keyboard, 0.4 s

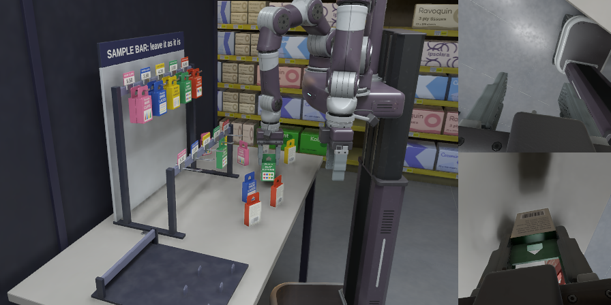R 151 558 1421, 0 100 -1, 100 0 -1, 52. L 278 411 989, 0 100 0, 1 0 100, 66. Base. Camera 1480, 0 35 94, 100 -1 0

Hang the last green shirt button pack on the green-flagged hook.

R> a42 r74 s18 q11 x1
